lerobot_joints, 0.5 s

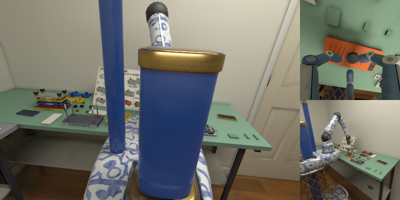R joints -20 35 -19 130 34 19 77, 403 13 38, 0 -1 -100, -27 -96 1, 41, tips 0 -29 132, 24 14 132, -25 14 133. Torso joints 590. Base. Camera -432 30 504, 92 6 -40, 9 -100 5
{"j1.pos": -20.0, "j2.pos": 35.4, "j3.pos": -19.5, "j4.pos": 130.2, "j5.pos": 34.1, "j6.pos": 18.8, "j7.pos": 77.1, "grip.pos": 29, "thumb_x.pos": 0.0, "thumb_y.pos": -28.6, "thumb_z.pos": 132.2, "index_x.pos": 24.4, "index_y.pos": 14.1, "index_z.pos": 132.5, "middle_x.pos": -24.7, "middle_y.pos": 14.4, "middle_z.pos": 132.8, "t1.pos": 589.9, "forward.pos": 0.0, "left.pos": 0.0, "turn_left.pos": 0.0}

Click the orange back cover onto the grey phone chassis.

{"j1.pos": -17.1, "j2.pos": 36.8, "j3.pos": -17.5, "j4.pos": 130.2, "j5.pos": 35.1, "j6.pos": 16.9, "j7.pos": 74.9, "grip.pos": 29, "thumb_x.pos": 0.0, "thumb_y.pos": -28.7, "thumb_z.pos": 132.3, "index_x.pos": 23.9, "index_y.pos": 13.7, "index_z.pos": 132.4, "middle_x.pos": -24.2, "middle_y.pos": 14.0, "middle_z.pos": 132.7, "t1.pos": 589.9, "forward.pos": 0.0, "left.pos": -0.1, "turn_left.pos": 0.0}
